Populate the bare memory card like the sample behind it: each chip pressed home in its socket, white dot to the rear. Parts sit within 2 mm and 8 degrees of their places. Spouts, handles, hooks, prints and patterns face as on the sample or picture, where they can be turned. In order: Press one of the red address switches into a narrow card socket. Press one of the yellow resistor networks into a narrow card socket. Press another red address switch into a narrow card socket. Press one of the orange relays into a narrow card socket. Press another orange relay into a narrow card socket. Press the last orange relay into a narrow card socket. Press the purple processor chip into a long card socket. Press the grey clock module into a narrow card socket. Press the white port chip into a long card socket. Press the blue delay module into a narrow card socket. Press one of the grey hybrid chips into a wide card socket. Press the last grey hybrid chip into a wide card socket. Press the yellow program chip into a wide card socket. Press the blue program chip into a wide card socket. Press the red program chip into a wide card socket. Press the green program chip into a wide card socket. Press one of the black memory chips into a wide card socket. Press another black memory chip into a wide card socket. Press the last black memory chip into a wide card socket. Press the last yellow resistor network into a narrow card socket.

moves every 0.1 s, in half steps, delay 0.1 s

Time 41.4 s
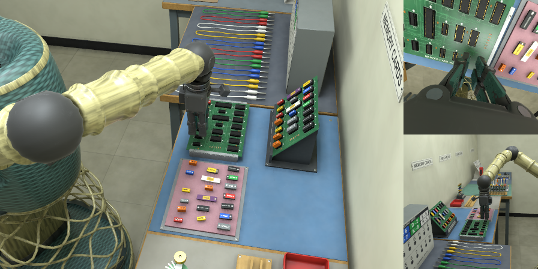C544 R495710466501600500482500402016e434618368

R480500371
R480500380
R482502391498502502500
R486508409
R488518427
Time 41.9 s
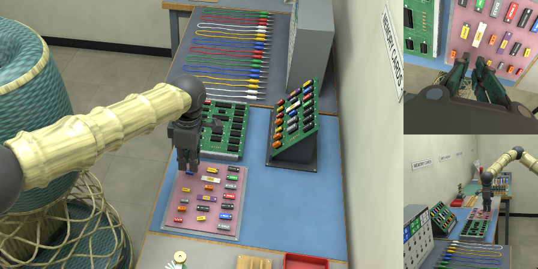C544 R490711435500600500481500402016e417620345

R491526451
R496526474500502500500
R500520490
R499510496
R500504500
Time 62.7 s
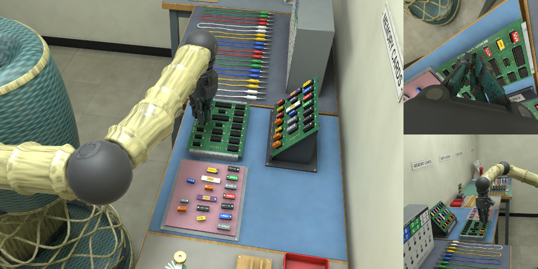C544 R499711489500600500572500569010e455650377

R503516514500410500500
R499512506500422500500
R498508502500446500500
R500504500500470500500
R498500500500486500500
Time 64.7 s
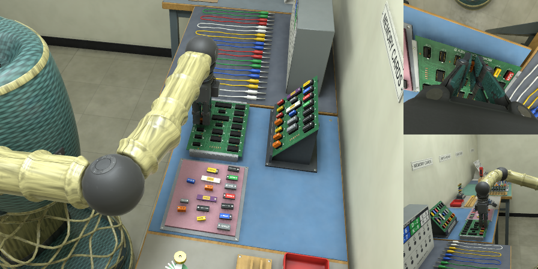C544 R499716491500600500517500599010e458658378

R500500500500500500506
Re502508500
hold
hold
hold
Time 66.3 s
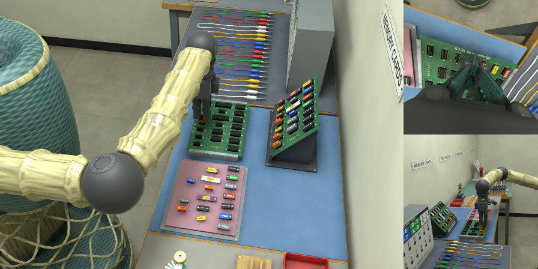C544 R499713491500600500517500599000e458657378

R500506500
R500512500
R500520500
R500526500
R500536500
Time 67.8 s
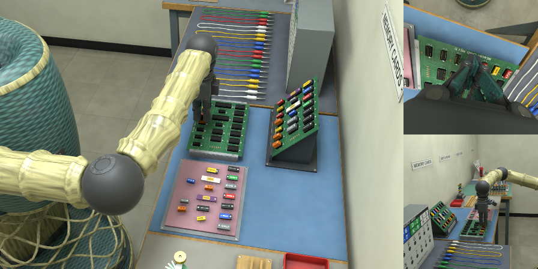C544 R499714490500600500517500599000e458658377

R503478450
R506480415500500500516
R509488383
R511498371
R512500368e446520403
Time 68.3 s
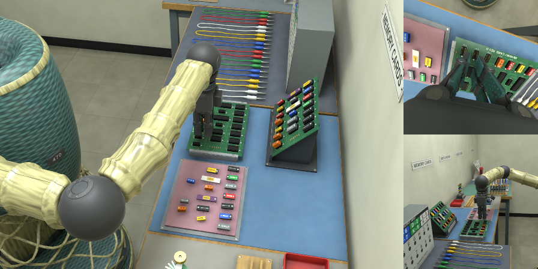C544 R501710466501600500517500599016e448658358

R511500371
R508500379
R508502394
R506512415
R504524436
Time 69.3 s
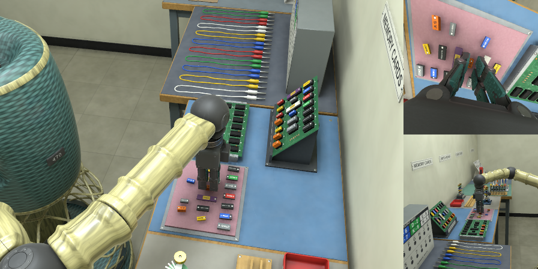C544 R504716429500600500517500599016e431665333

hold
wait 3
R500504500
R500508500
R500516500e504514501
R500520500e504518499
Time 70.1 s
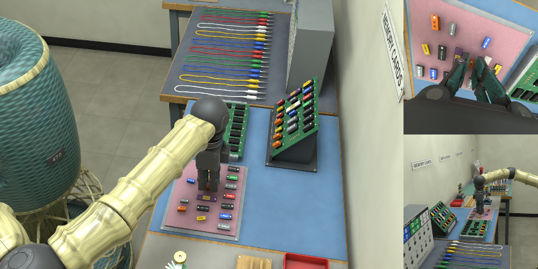C544 R504717429500600500517500599016e431665333

R500514500
R500504500500500500484
hold
hold
hold
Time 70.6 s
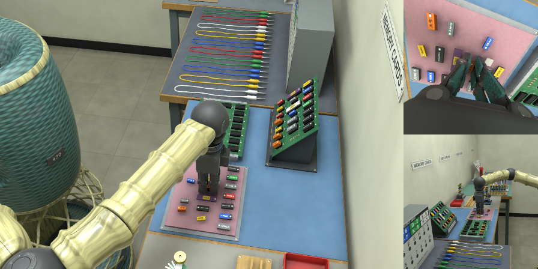C544 R504720429500600500517500599010e431668333

hold
hold
R500498500
R500490500
R498480502500504500500
R499468513500524500500
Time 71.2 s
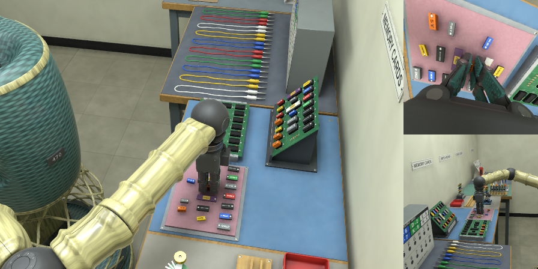C544 R504718429500600500518500598010e431666333

R497458525500546500500
R494462540500568500500
R491470553500584500500
R491482561500588500500e523464540
R489492564500590500500
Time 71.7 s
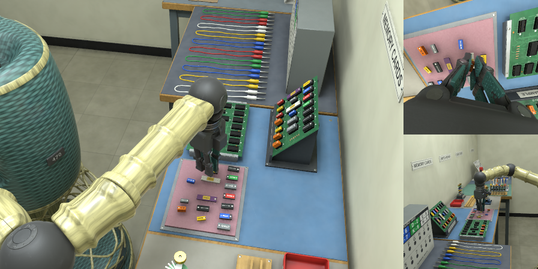C544 R502709441500600500574500567010e435655341

R489498564500592500500
R490498566502592500500
R490498566502592500500
R489500564502592500500
R489498564500594500500e517462550
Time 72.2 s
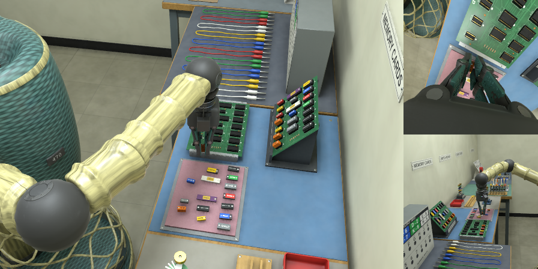C544 R499709458500600500599500485010e440643354

R491500561500594500500e515460552
R492502557500594500500
R491504551502596500500
R492512541502598500500
R496518528500598500500
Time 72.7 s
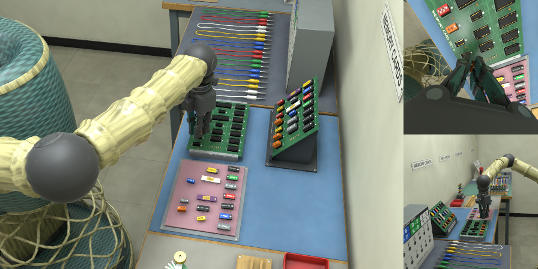C544 R497710472500600500556500417010e443633366

R498518517500592500500
R498514509500584498500
R498508502500560498500
R500502502500534500500
R500500500500516500500
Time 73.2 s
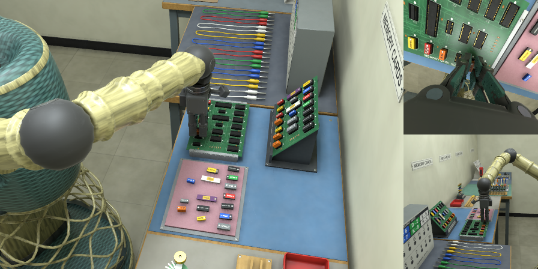C544 R497714476500600500487500401010e441623375

R500500500
hold
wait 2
R500504500
R500510500
R500516500
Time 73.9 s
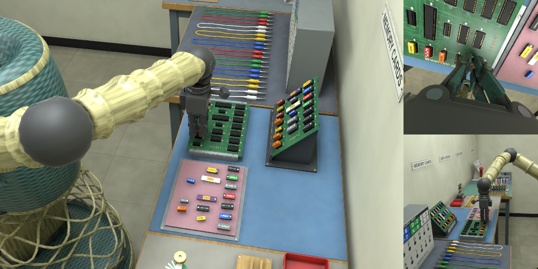C544 R497714476500600500483500401010e441622375

R500516500
R500510500
hold
hold
R500504500
R500500500500500502510
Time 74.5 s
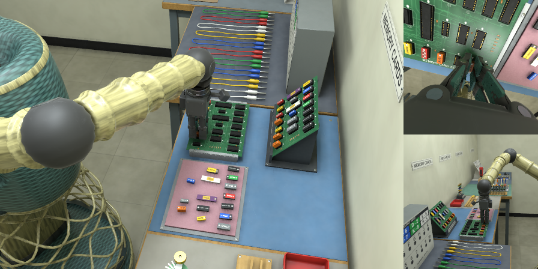C544 R497716476500600500483500401010e441623375

R500500500500500500506
hold
R500498500500500500500
hold
hold
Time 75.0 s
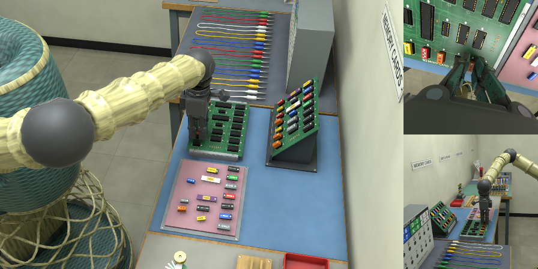C544 R497716476500600500483500401016e441623375

R498498500
R498486500
R500478500
R500484500
hold
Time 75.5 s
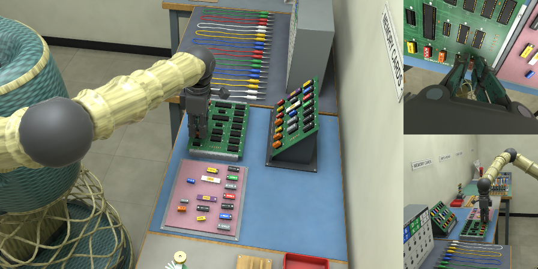C544 R497713476500600500483500401016e440622375

hold
R500500500500500500484
hold
hold
hold
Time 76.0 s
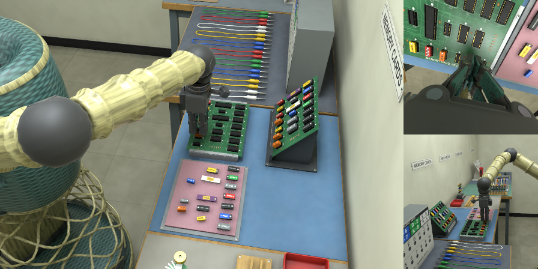C544 R497713476500600500483500401000e440621375

R500502500
R500508500
R500516502
R500522502
R500530500
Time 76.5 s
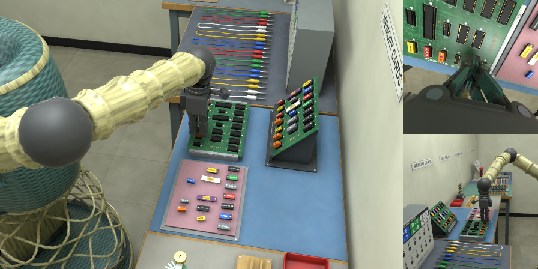C544 R497714476500600500483500401000e440622375

R500542500
R500546500
hold
R500536500
R500516500
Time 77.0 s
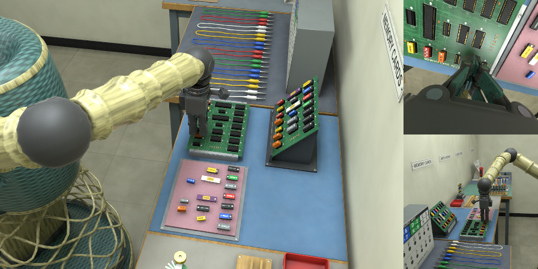C544 R496714476501600500483500402000e441622375

R500508500
R500506500
hold
hold
R500496498
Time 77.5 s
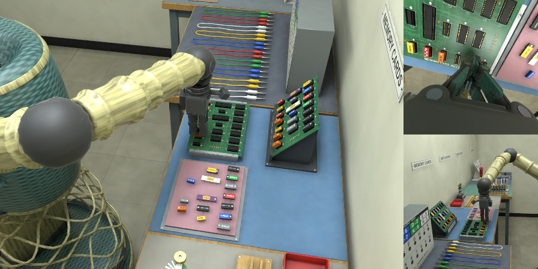C544 R497714475500600500483500401000e440622375

R497486488500498500500
R493478459500496500500
R489480429500496500516e466502436
R487488403500496500500
R484496391500494500500
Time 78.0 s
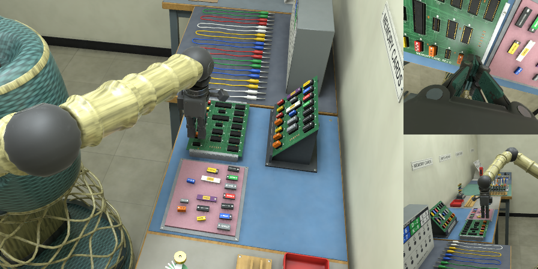C544 R495710464500600500485500401012e433622362

R481498387
R481500387500496502500
R482500387498496502500
R484500391498496500500
R485502401498494500500
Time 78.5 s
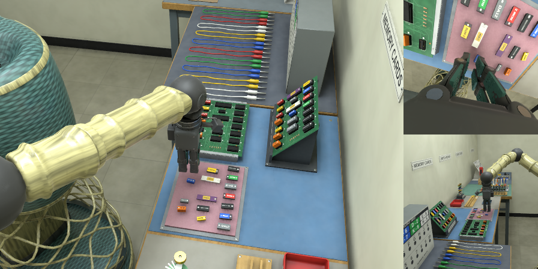C544 R490710436500600501489501401016e419624343

R487504411e448524442
R489514429500496500500e459526454
R491524449500496500500e472520467
R496524470498496500500e490516482
R499522486498496500500e500512492
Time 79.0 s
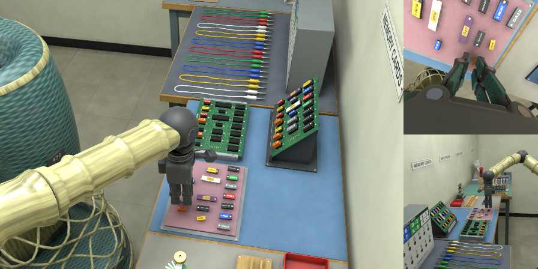C544 R487713414500600501494501400016e406630328

R501514496
R500506500
hold
hold
R500500500
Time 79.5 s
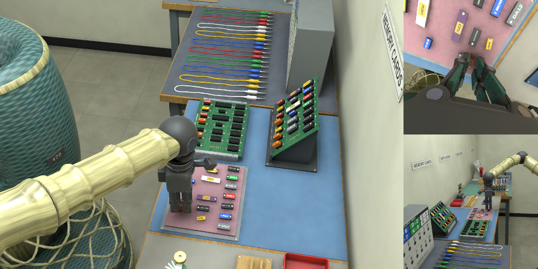C544 R487716412500600500495500400016e406632327

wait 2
R500502500
R500506500
R500514502
R500520502
R500514500
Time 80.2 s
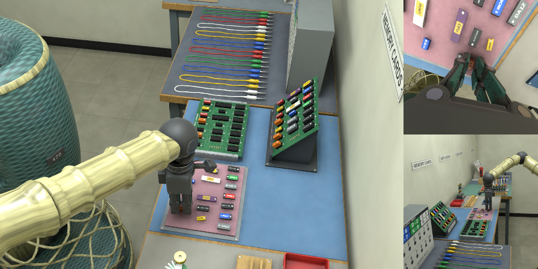C544 R487718412500600500495500400016e406632327

R498504500500500500484
hold
hold
hold
hold
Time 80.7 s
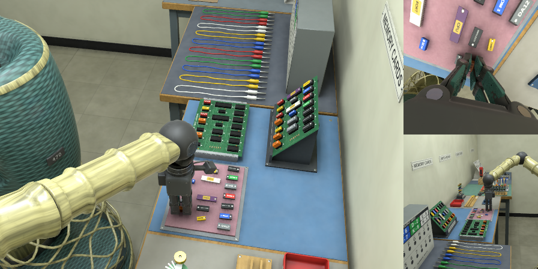C544 R486720412500600500495500400010e406633327

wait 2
R500490500
R500478502500496500500
R503464516500478500500
R505454534500454500500
R509460559500428500500
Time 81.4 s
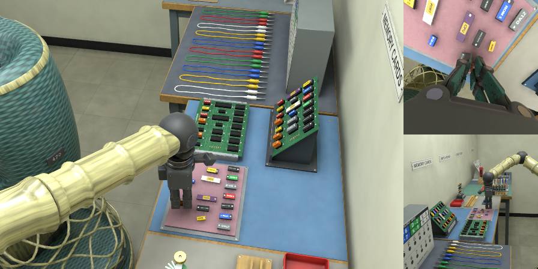C544 R487712415500600500513500401010e407631328

R513474579500406500500e556518533
R515488589500396500500e567530536
R514498591500396500500e570534540
R514500591500396500500e571534544
R514500591500396500500
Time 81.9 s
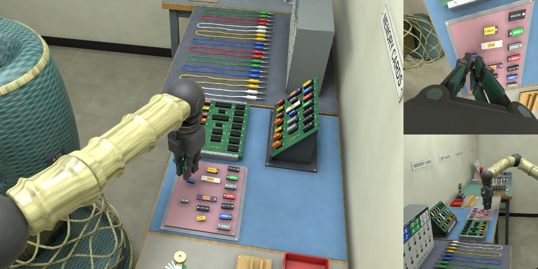C544 R491709439500600499589500454010e425638339

R513502589502394500500
R513502587502394500500
R511500579500396500500
R511502571500396500500e553542548
R508510558502396500500
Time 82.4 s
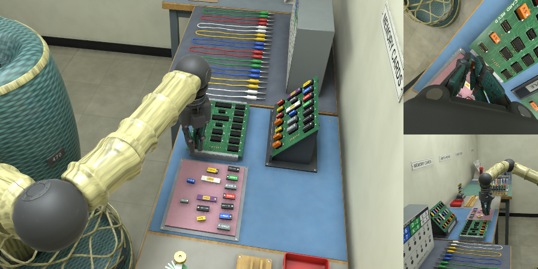C544 R494709462500600500586500550010e442648354

R507520541502398500500
R503520524500404500500
R501518514500416500500
R499512504500444500500
R500506500500468500500
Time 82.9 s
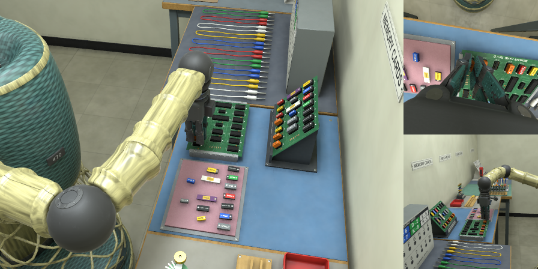C544 R495713468500600500527500596010e448657357

R500500500500486500500
R500500500500496500500
hold
hold
hold
R500504500
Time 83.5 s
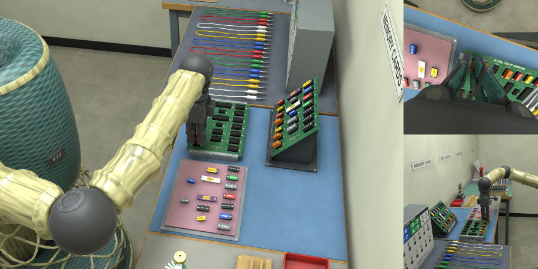C544 R495714468500600500517500599010e448658357

R500510500
R498514500
R498516500
R500512500500498500500
hold
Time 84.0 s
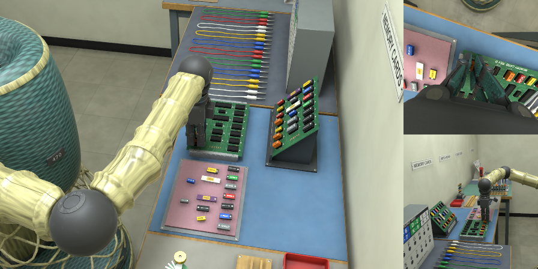C544 R495716468500600500517500599010e448659357

hold
R500506500
R500500500500500500510
R500500500500500500506
hold
hold
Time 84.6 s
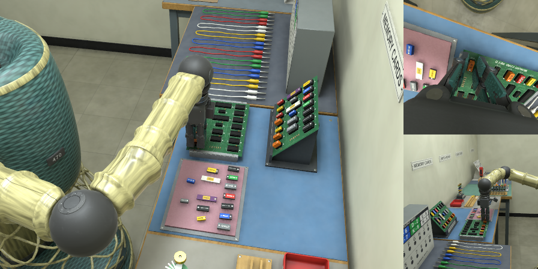C544 R495716468500600500516500599018e448659357

hold
hold
R500496500
R500488500
R500480500
R498486500e500498502
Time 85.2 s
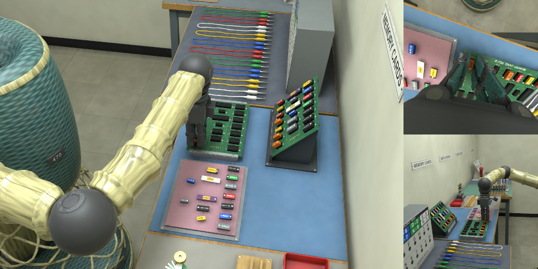C544 R495714468500600500516500599016e448659357

Re502504502
R500500500
hold
R500500502500500500484
hold
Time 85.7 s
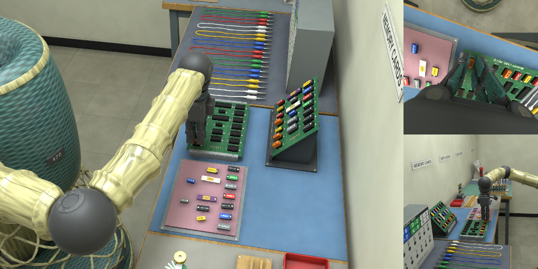C544 R495713468500600500516500599016e448658357

R500500500
hold
hold
R500506500
R500512500
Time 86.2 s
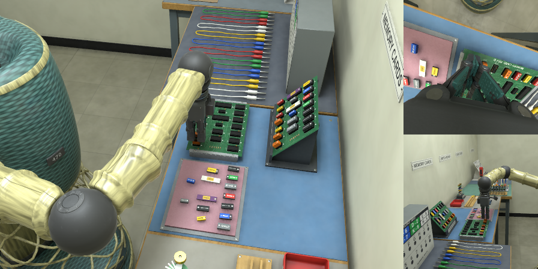C544 R495713468500600500516500599000e448659357

R500518500
R500526500
R500536500
R500546500
hold
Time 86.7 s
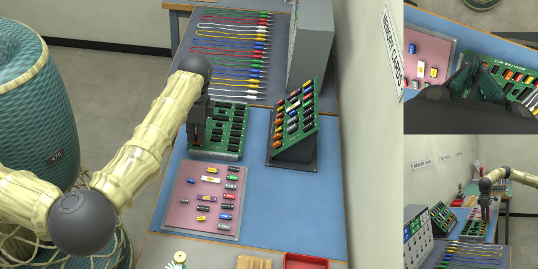C544 R495714468501600501516499599000e448659357

R500542500
R500526500
R500510500
R500506500
hold
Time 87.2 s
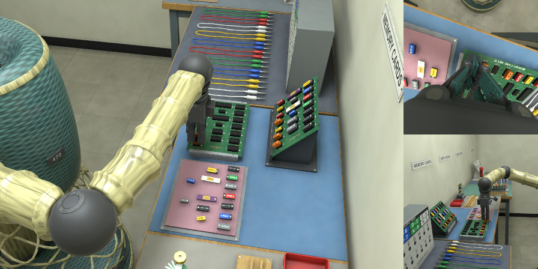C544 R495714468500600500516500599000e448659357

hold
R501494494
R502482483
R507478449
R512482415500500500520e461504441
R516490388e449514425
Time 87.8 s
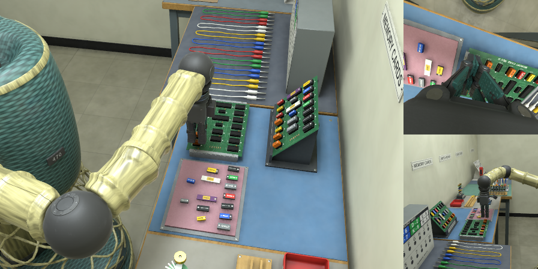C544 R496711463500600500516500599000e445657353

R520498375e442516423
R519500381e444514430
R516502394498502500500e450516441
R512512415e459516454
R511524436
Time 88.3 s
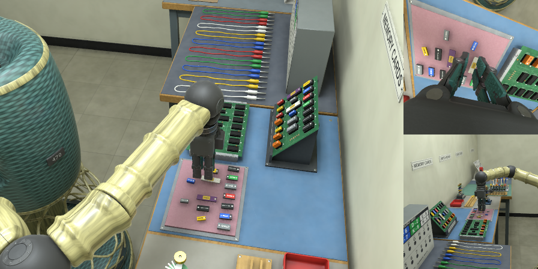C544 R501710429500600500517500599020e428663332

R508526461
R504524481
R501516494
hold
R500502500
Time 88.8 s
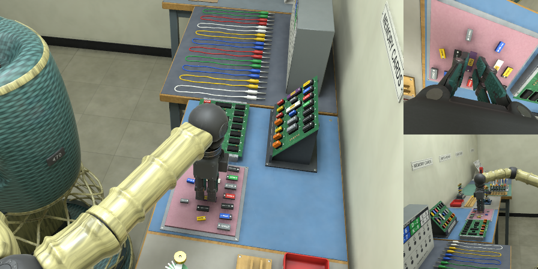C544 R502716421500600500517500599020e426666329

hold
hold
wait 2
R500510502
R500520502
R498520502
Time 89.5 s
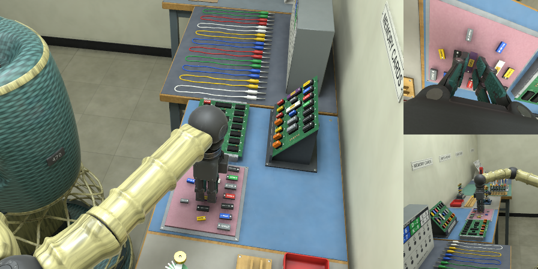C544 R503718421500600500517500599020e426667328

R498514500
hold
R500502500500500500480
hold
hold
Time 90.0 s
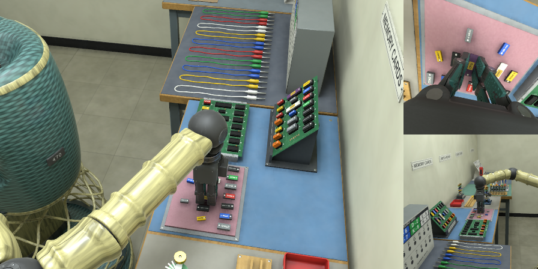C544 R502720421500600500517500599015e426668328

hold
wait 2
R500496500
R500486500
R501474506
R504458528
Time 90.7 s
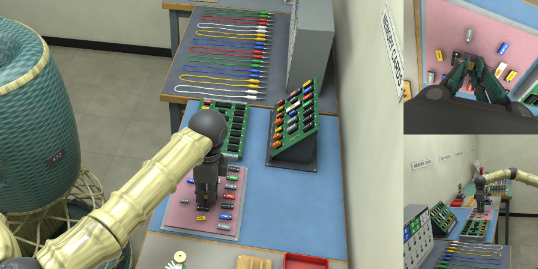C544 R502718421500600500517500599015e426666329

R508450556
R513462587e552478558
R518480611
R520496619
R518498619
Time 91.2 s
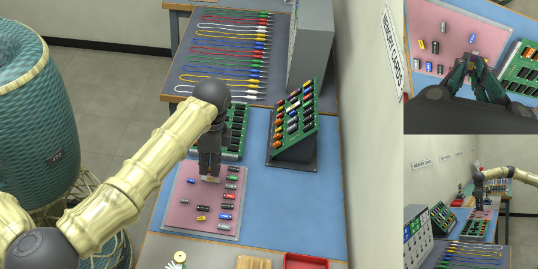C544 R505709439500600499517501599015e437660341

R516500619
R516500621
R518500621e554500595
R518500619
R517500617
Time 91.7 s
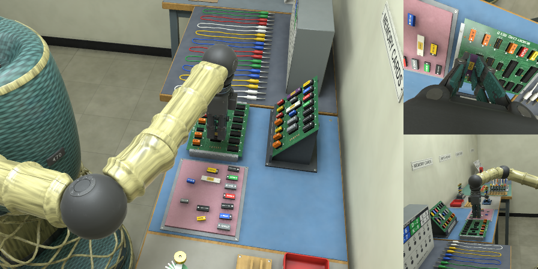C544 R510709472499600499517501599015e453657367

R517500615
R515500607
R515502595
R512508575
R508514558
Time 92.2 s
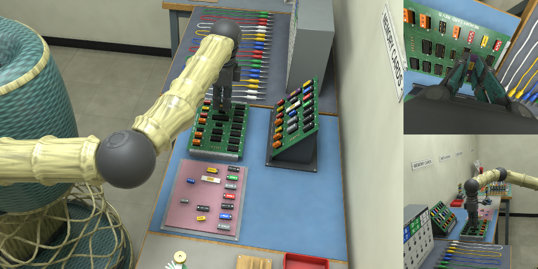C544 R515710505499600499517501599015e464657398

R506518536
R504520518
R501514506
R500506500
hold
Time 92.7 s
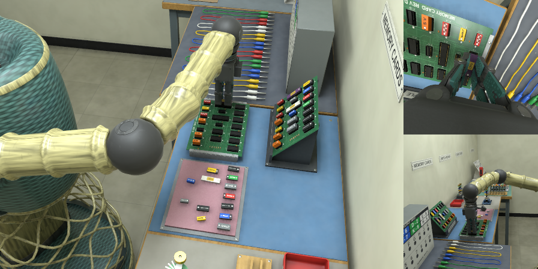C544 R516714512500600500517500599015e465659403

hold
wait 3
R500506500
R498510498
R498514498
R500516500
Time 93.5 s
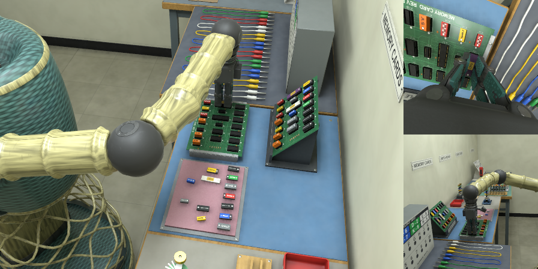C544 R516716511500600500517500599015e465659402

hold
R500508500
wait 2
R500504500
R500500500500500500510
R500500500500500500505
